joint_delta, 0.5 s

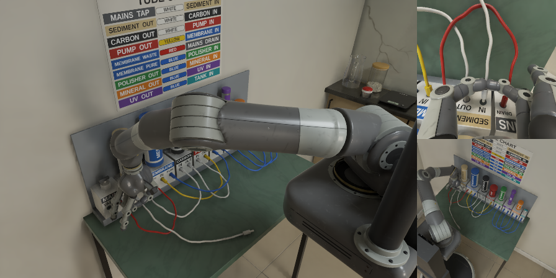R joints -63 75 -49 81 -104 -58 97, 610 326 936, 8 -6 -100, -13 99 -7, 0, tips 0 -11 158, 30 95 176, 0 7 160, -30 94 176. Torso joints 970. Base. Camera -140 623 1715, 65 -53 -55, -63 -78 0

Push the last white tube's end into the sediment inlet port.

R511511501478499495508500t500516489i500500500m500475482r500500500
